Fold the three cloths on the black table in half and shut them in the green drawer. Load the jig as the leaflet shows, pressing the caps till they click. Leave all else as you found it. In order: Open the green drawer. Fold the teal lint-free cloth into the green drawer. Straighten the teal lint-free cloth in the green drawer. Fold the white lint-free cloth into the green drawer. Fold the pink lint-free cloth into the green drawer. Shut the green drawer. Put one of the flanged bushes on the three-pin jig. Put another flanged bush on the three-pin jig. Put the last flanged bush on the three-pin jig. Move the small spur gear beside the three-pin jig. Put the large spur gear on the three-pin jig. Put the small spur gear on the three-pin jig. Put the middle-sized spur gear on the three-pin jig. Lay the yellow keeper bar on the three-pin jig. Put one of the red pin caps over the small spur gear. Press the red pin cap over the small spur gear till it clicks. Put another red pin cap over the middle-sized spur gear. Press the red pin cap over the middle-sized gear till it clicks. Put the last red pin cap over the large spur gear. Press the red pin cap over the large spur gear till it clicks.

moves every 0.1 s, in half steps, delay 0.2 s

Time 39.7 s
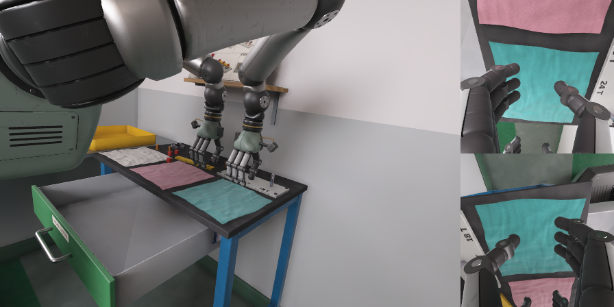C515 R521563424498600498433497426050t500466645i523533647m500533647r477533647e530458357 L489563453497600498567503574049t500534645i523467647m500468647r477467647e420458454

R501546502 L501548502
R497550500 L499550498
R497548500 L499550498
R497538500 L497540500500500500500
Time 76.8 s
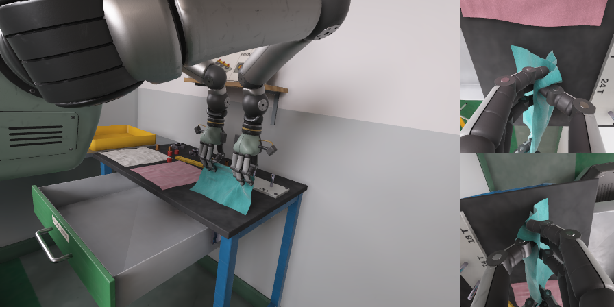C515 R521565424500600499432499427000t500492646i523495644m500508649r477497645e532462356 L492567453500600499568501573000t500510641i523506643m500492646r477500644e423462455

R493476488 L486474491
R493476490 L487476490
R493478490 L488478491
R496484491 L488484494
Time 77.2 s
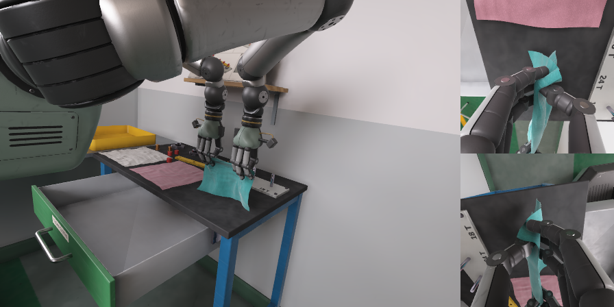C515 R520558422500600499432499427000t500492646i523495644m500508649r477497645e532459353 L489560451500600499568501573000t500510641i523506643m500493646r477500644e420459455

R497490492500500500500 L492490496
R499494496 L495494496
hold
hold
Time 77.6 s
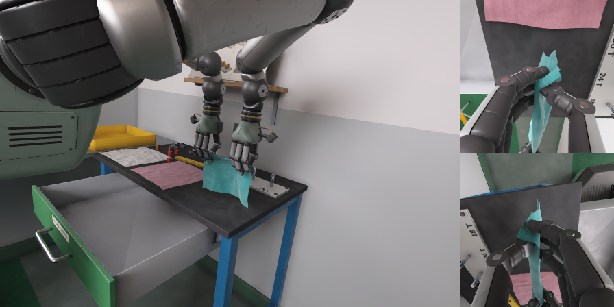C515 R519555420499600499432499427000t500492646i523495644m500508649r477497645e532457352 L488557450500600499568501573000t500510641i523506643m500493645r477500644e418457455

R499500498
hold
hold
hold
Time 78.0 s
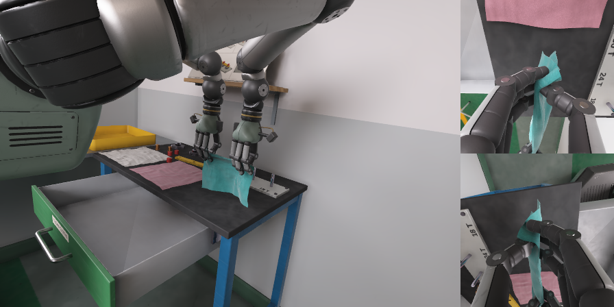C515 R519555420499600499432499427000t500492646i523495644m500508649r477497645e532457352 L488556449499600499568501573000t500510641i523506643m500493645r477500644e418456455

hold
hold
hold
hold
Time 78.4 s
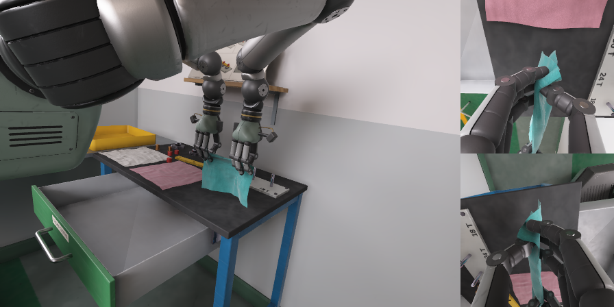C515 R519555420499600499432499427000t500492646i523495644m500508649r477497645e532457352 L487556449499600499568501573000t500510641i523506643m500493645r477500644e418456455

hold
hold
hold
hold
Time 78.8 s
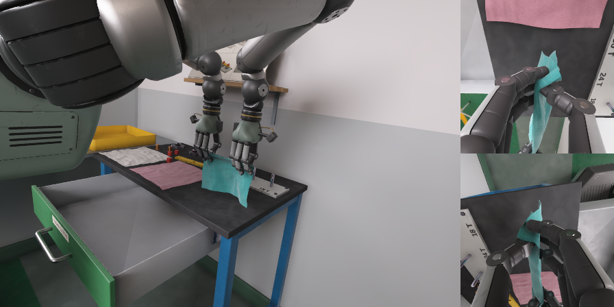C515 R519555420499600499432499427000t500492646i523495644m500508649r477497645e532457352 L487556449499600499568501573000t500510641i523506643m500493645r477500644e418456455

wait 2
R492500493 L490500497
R483500488500498500500 L481500492
R474498482 L471498484500498500500e486492505
R466498478 L462500479t500497499
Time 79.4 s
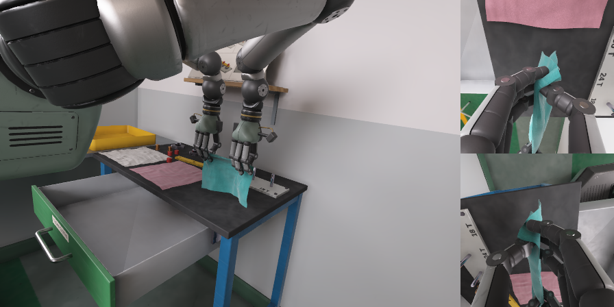C515 R518555420499600499432499427000t500492646i523495644m500508649r477497645e532457351 L487557449499600499568501573000t500510641i523506643m500493645r477500644e418456456

R458500474498500501500 L455500473498498501500
R454502469497498502500e497496500 L453502470
R454504469 L451502471498498501500
R453504470498498501500 L453502470498496501500
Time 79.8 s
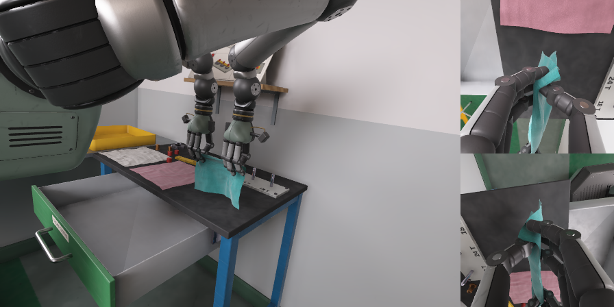C515 R511555416499600499433499426000t500492646i523495644m500508649r477497645e533456350 L480557444499600499567501574000t500510641i523506643m500493645r477500644e413455458

R454504469 L453502470
R456504471498498501500 L453504470500498503500
R456504471498498501500 L454504469
R457506469498498501500 L454504469498498501500
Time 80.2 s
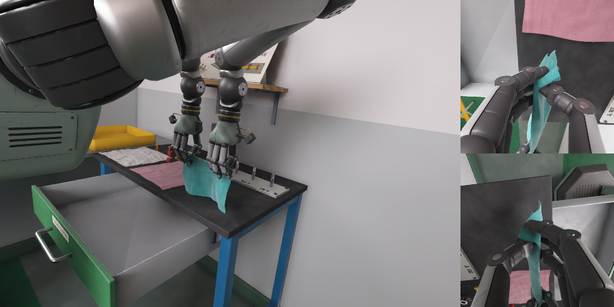C515 R501556409498600498434497425000t500492646i523495644m500508649r477497645e533456349 L470557438499600498566502575000t500510641i523506643m500493645r477500644e407454461

R457506469498498501500 L456504471
R456506471498498501500e496498508 L456506471498498501500e483498508
R457508469498498501500 L456506471498498501500
R459508468498498501500 L456506471498498501500
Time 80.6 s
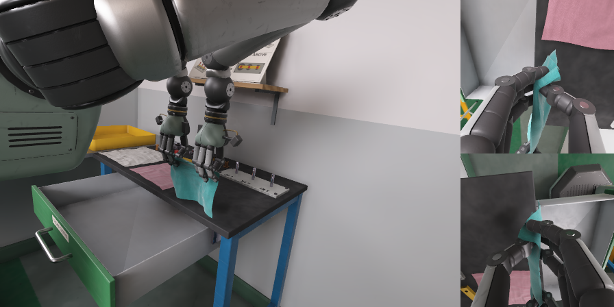C515 R492557403498600497435496424000t500492646i523495644m500508649r477497645e533456349 L461558431498600497565503576000t500510641i523506643m500493646r477500644e403455463

R457510469497498502500 L457506469497498502500
R457512469494500505500 L458508471496498505500
R457514469494500505500 L458512471495498506500
R460518470494500505500 L457516469494500505500
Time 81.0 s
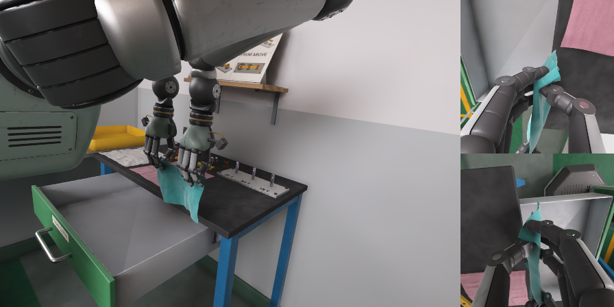C515 R484559398497600496436495423000t500492646i523495644m500508649r477497645e532456351 L453560426497600496564505577000t500510641i523506643m500493646r477499644e399455465

R460522470494500505500 L457520469494500505500
R458524471494500505500e496516521 L458524471494500505500e499516508
R460526470495500506500e494518522 L458526471494500505500
R460528470495500506500 L458528471494500505500
